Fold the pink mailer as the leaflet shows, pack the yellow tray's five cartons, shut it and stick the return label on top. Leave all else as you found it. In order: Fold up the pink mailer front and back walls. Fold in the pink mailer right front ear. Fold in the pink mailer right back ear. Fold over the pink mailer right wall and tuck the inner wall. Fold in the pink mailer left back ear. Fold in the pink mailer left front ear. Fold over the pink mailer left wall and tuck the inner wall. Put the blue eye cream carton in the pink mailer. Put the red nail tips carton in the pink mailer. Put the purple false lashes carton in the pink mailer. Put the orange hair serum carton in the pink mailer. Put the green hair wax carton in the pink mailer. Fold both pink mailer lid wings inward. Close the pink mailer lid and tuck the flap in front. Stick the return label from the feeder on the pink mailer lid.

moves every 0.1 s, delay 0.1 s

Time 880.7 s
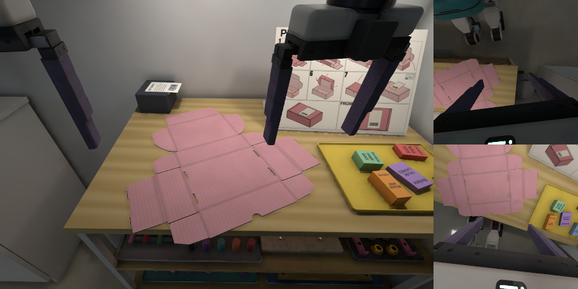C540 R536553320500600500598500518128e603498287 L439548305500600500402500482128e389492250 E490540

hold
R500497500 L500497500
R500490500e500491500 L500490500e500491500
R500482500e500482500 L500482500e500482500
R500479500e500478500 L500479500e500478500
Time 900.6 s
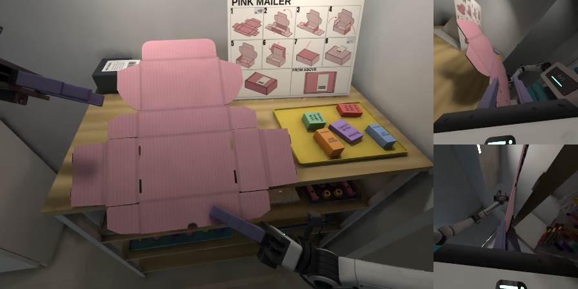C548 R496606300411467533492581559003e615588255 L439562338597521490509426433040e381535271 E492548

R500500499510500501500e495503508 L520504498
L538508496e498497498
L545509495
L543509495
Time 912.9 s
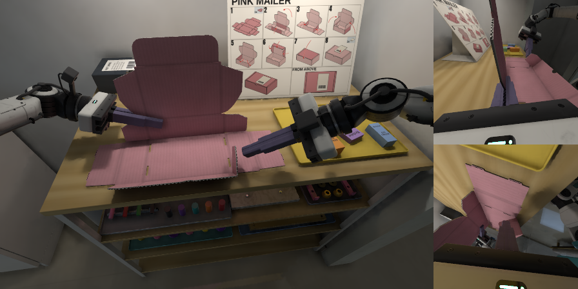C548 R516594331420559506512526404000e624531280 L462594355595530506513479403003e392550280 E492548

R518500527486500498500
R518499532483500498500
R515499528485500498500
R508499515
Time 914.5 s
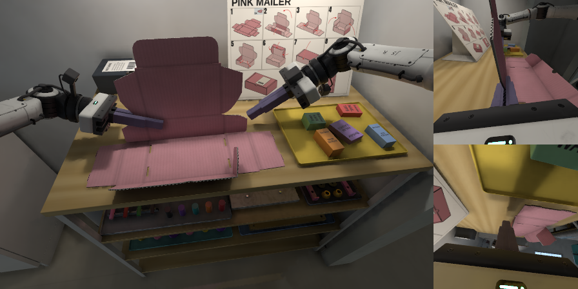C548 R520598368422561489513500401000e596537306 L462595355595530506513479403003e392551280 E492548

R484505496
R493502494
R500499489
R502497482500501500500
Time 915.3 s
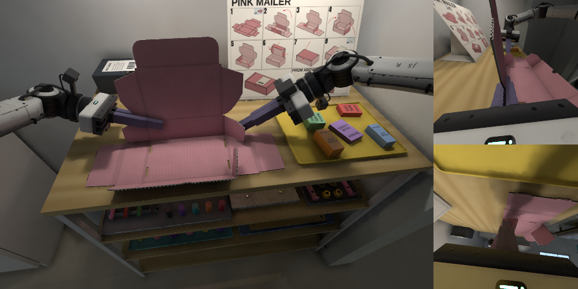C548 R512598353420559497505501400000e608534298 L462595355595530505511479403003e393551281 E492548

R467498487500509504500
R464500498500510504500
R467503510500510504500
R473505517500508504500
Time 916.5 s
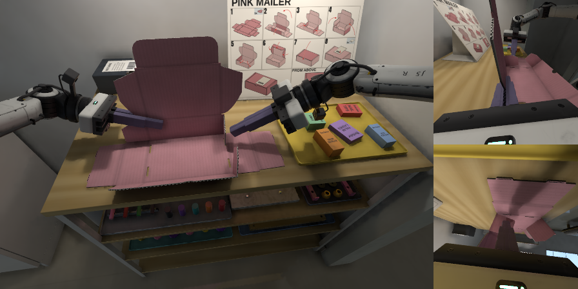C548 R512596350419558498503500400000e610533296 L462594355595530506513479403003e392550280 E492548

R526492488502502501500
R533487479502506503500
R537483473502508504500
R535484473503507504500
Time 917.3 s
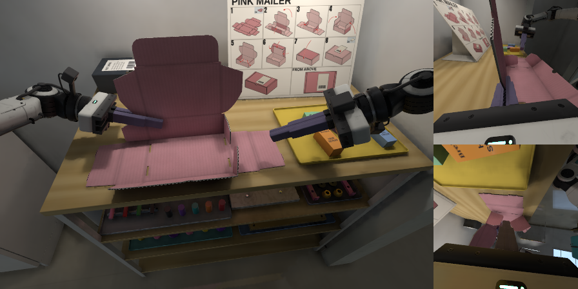C548 R531589338416553511491505401000e629534271 L462594355595530506513479403003e392550280 E492548

hold
R516494485501503499540 L498499500501500497500
R531490470502507499540 L496496500502500493500e502505500
R532492469503507499540 L495494499503500491500
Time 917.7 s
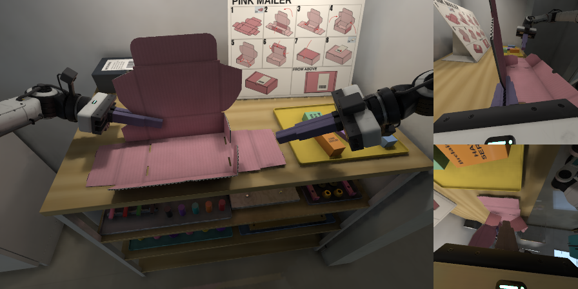C548 R538586331417553515486507401000e634536259 L462593355597525506512479403003e392552280 E492548

R523498477502505499540 L495494500502500491500
R514507486501503499540 L495495500501500491500
R507515493500501499540 L495495500502500491500
R500520497499500500526 L497498500502500494500
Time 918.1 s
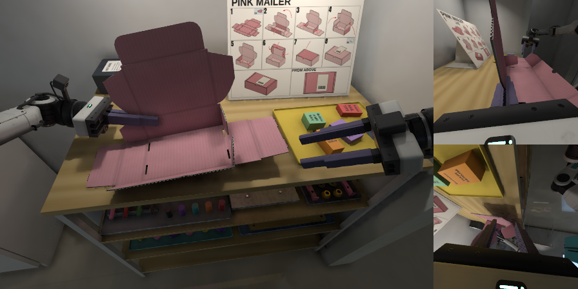C548 R545589324419554521481509402073e636541246 L460590355599513506509479403003e394556280 E492548

R495523499
R485520499 L499502500501500498500
R476515497
R470510496501500502500
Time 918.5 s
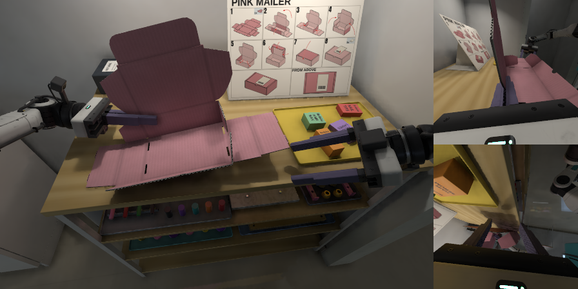C548 R540597324418554521481509402078e636540249 L460590355599512507509479403003e394556280 E492548

R467508496502500506500 L500503500501500500500
R466504496502500511500 L502506500500500504500
R467501496502500514500 L504509501500500509500
R470499496504501514500 L506511501499500512500
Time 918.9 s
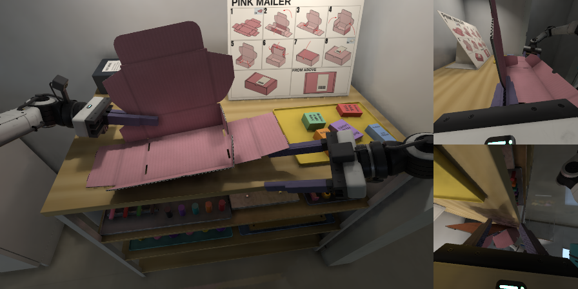C548 R526599322412543522480508402078e634539258 L460591355598517507510479403003e394555280 E492548

R472496497506501512500 L505510501499500512500
R473490497509500508500 L504507501500500508500
R475486499511500505500
R480488500509499502500
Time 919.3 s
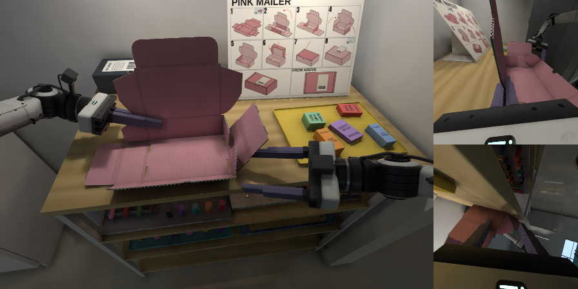C548 R512596320407526527477517404078e631545266 L462594355596529505512479403003e393551281 E492548

R487492504505499501500
R492495513503498500500
R494496520503496499500
R495495521507494497500
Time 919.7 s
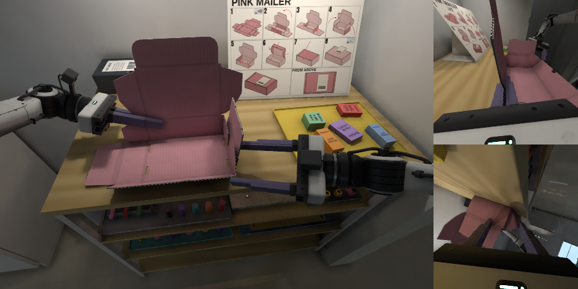C548 R508594324407524526479522405079e630546269 L462594355595529506512479403003e393551281 E492548

R495493516511492495500
R495493511514492493500 L501502500
R494493507514492492500e493485514
R491494505512491490500
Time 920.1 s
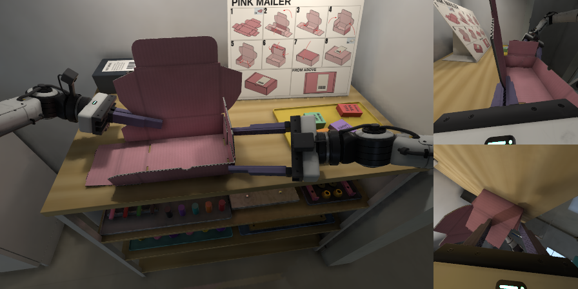C548 R506591330406528519493540408079e626543276 L462594356595529506513479403003e392551280 E492548

R489495504509491488500
R490498503504493485500
R492501503500495483500
R493503502498495482500e473455521
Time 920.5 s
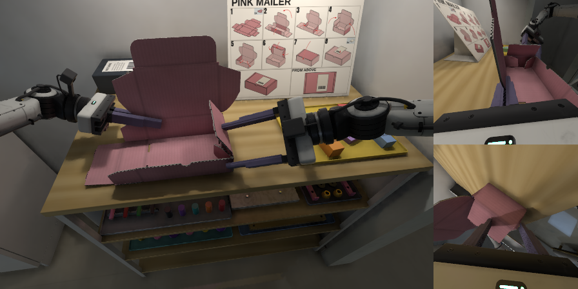C548 R503590331411545511513547413079e621531284 L461595356595530507514480403003e392551280 E492548

R494505501498495481500e470459519
R495506501499495481500e469464516
R496508501500495482500e468469515
R498509501501494482500e470476513
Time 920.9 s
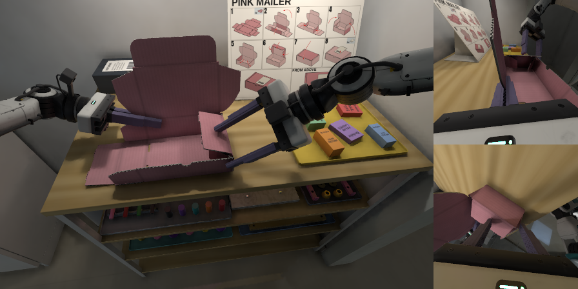C548 R502591331427568504531539414079e609512292 L461594356595530508514480403003e392550280 E492548

R500510501502494482500e472482512
R501511501502494485500e478489510
R502513499502493488500e483496509
R503513498502491490500e487502509
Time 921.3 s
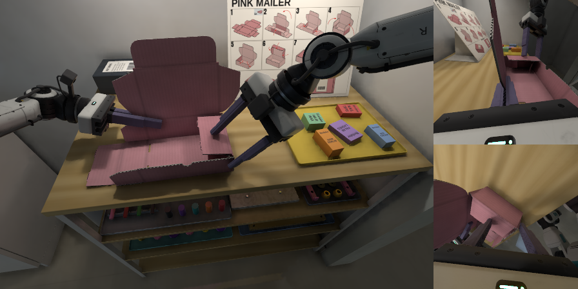C548 R502592332444583503547534418079e598503296 L461595356595530508514481403003e392551280 E492548

R504514496502489490500e490507509
R505514495502486489500e492511511
R505514494502484488500e491514513
R505514493502483489500e491513512
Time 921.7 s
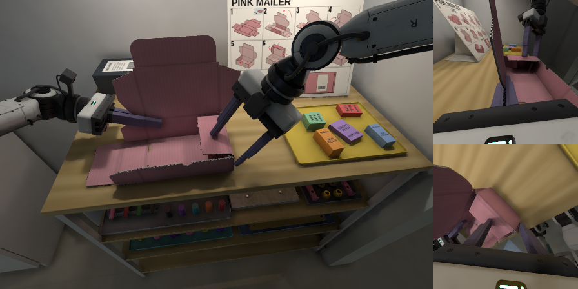C548 R504593332455589503563534431080e595504297 L461594356595530508514481403003e391551280 E492548

R505514492501482489500e488509511
R505513492501482489500
R505514492500482489500
R505514493500481489500
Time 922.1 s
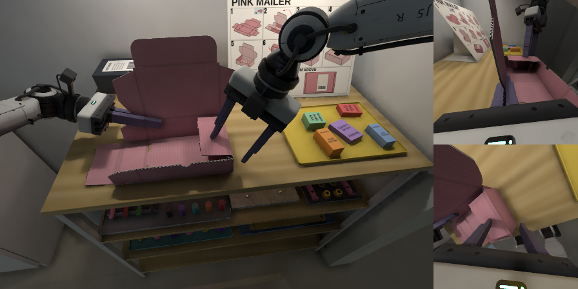C548 R506593333466594503581531451079e593505300 L461594356595530507513481403003e392550280 E492548

R505514494500481490500
R504515493500480490500
R504516494499480490500
R503517494499480489500
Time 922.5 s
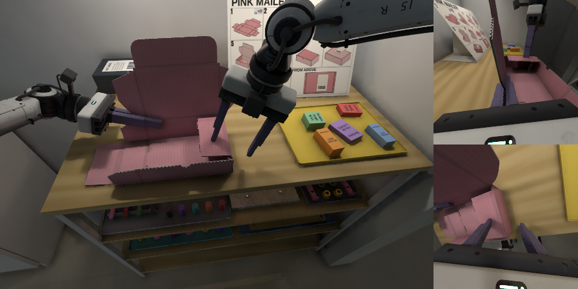C548 R507592335477597503595523478079e588505302 L461594356595530507513481403003e392550280 E492548

R503518495499480489500e477503511
R504522495500481488500e476502510
R505526495502482487500e476501509
R506534495505485486500
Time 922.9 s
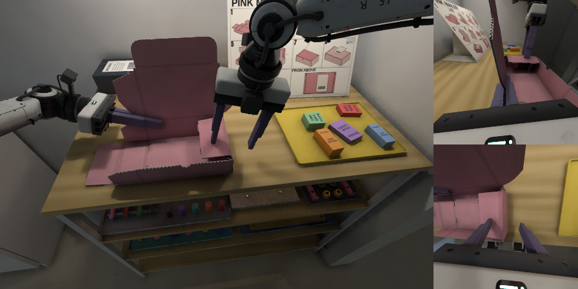C548 R507592337484599505599516500079e584504303 L461594356595530507513481403003e392551281 E492548

R507541493508490485500
R500502502500500500500 L500502502500500500500
R500503502494502501500
hold
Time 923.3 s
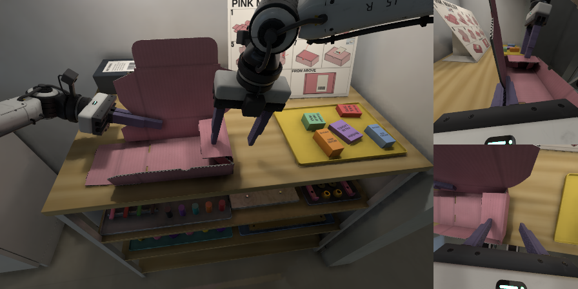C548 R507590338483598511598517507078e584502302 L462594356595530507513480403003e393550281 E492548

hold
hold
hold
hold
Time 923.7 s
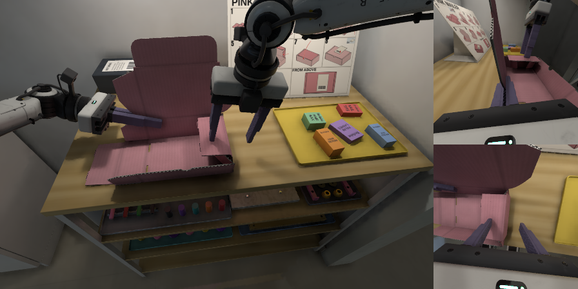C548 R506591338485598511599514508079e582502303 L462594356595530507513480403003e392551280 E492548

R503506493496505501500
R503506488492511504500
R502506486490513506500
R501505486490514506500
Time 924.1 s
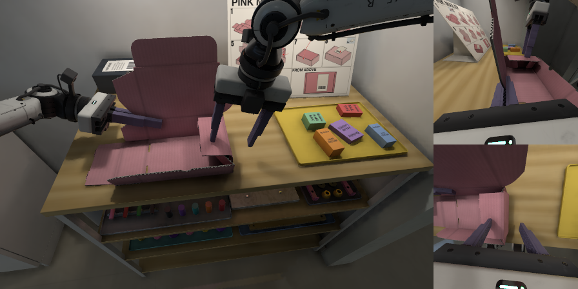C548 R507591336481598507598519496079e585503302 L462594356595530506513480403003e392551280 E492548

R501504487490514507500e513504497
R501504487491513507500
R501503487492513508500
R501503487492513509500
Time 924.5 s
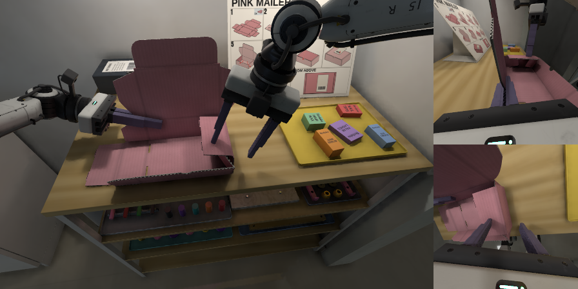C548 R507592331470595500592529473079e591505301 L462595356595530506512480403003e393551281 E492548

R501503488492513510500
R500503489493512510500
R500503489493512510500
R500503489493513511500
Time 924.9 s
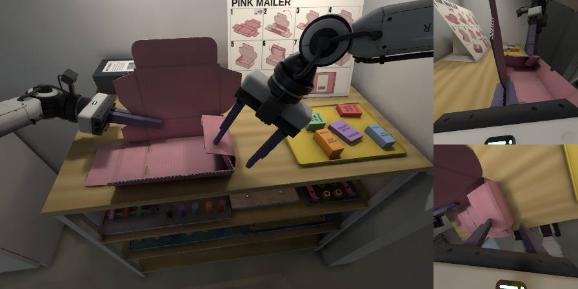C548 R507592327455589499579539453079e601510297 L462595356595530506512480403003e393551281 E492548

R501502489493512511500
R501502490493512511500
R500502491492512511500
R500501492492511511500
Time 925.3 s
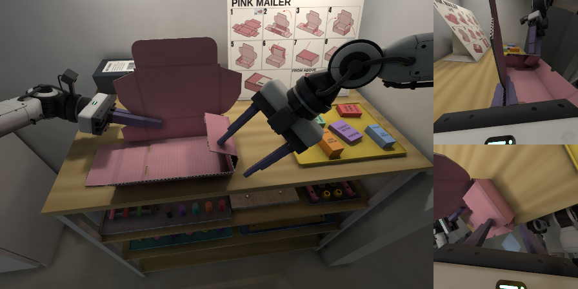C548 R508591324440580501561547436079e611515291 L462595356595530506512480403003e393551281 E492548

R501501492492510512500
R501501493492511512500
R501501494492511512500
R501501494492510512500
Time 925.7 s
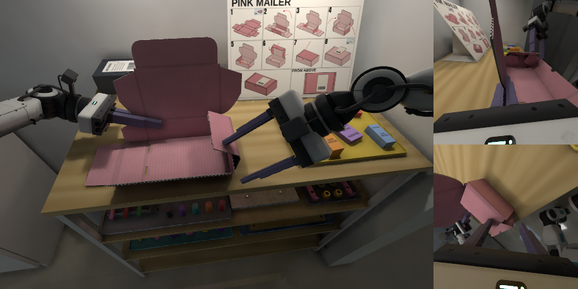C548 R508591321427568505540548422079e619523284 L462595356595530506512480403003e393551281 E492548

R501501494492510512500
R501502495492510512500
R502502496492510512500
R503503496491510512500
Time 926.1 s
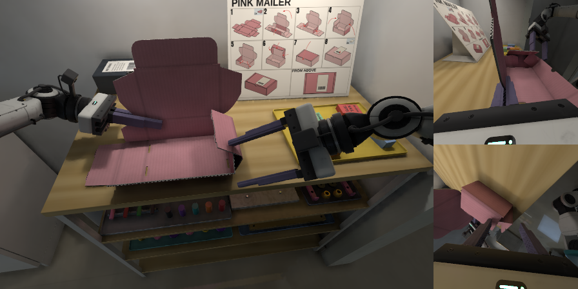C548 R508591319416554511518545413079e626531277 L462595356595530506512480403003e393551281 E492548

R503504496491510512500 L500502499503499501500
R503506497490509512500 L500502498506499501500
R503508497490509512500 L501502497508500502500
R505511498489509511500 L502503496508500502500
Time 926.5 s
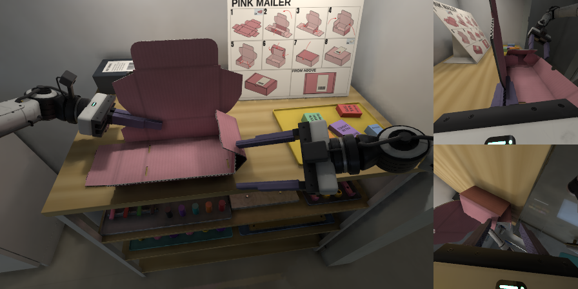C548 R510591319410538519496536407080e630539269 L462595355595530507512486402003e391551280 E492548

R507517498488509510500 L502503496507500502500
R507524498487508509500 L502503496506500502500
R503522498489505505500 L502504497
R499513498 L504504499501499501500
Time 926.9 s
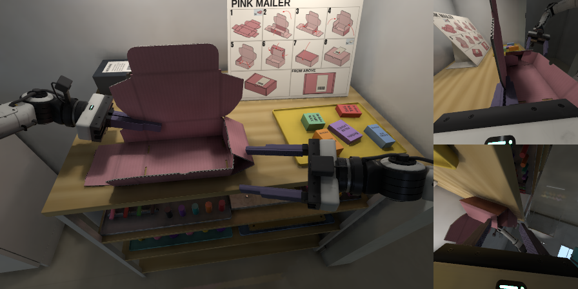C548 R514596319408528528478522405080e632545263 L461595354595530510512496401003e388551277 E492548

hold
hold
hold
hold
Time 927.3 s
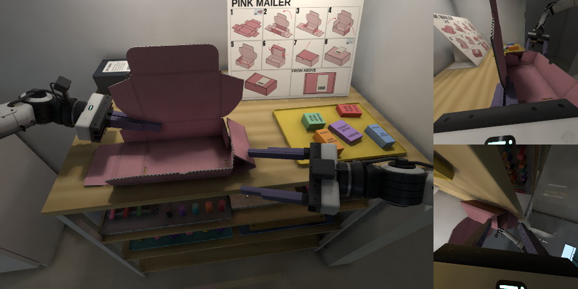C548 R514596319408528529476521405079e632546262 L461595353595530510512497401003e387550276 E492548

R509503500496498499500
R523502503495499497500
R530504507495501497500
R529507507494502497500
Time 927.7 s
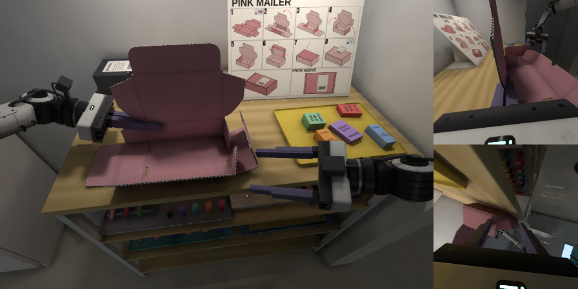C548 R521597320409531528477517404078e634543259 L462595353595530511512496401003e387550276 E492548

R519506504 L501504500500500501500
hold
hold
hold
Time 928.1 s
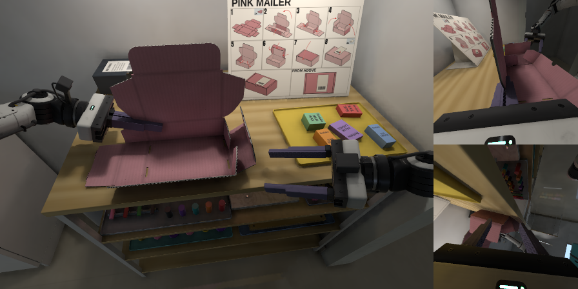C548 R527598321410534527476513404078e635541255 L462595353595530510512496401003e387550276 E492548

R493506502494505498500
R486512503490510498500
R483510502491510498500
R484507500494508499500
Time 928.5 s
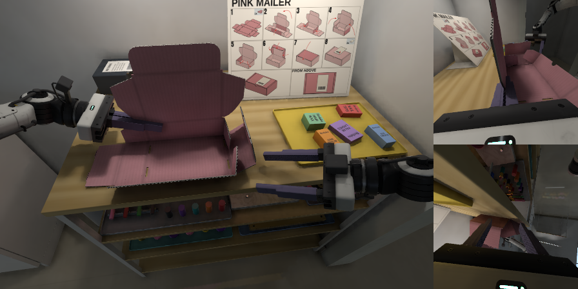C548 R523602322414539532467505406078e634542257 L462595353595530510512496401003e387550276 E492548

R485502500498506500500
R486499500500504500500
R488495501503504501500
R490492503507504501500
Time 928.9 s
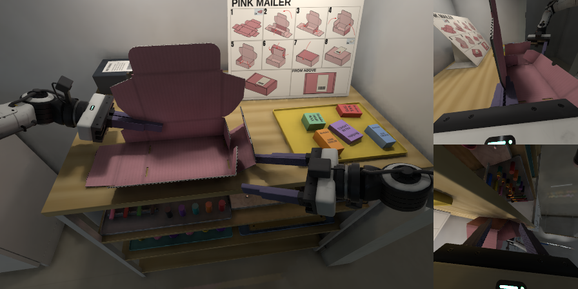C548 R516601322417539539459504409078e632544263 L462595353595530510512496401003e387550276 E492548

R491493507509502502500
R490492511509499503500
R492495512507497502500
R492495511506495502500
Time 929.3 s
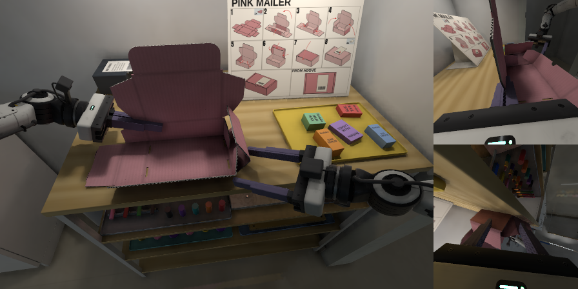C548 R513599325416532544458513410079e632549263 L462595353595530510512496401003e387550276 E492548

R492496512505494502500
R492497513504492502500e492532498
R491495513504490502500e489533501
R491495511504487502500e487528507
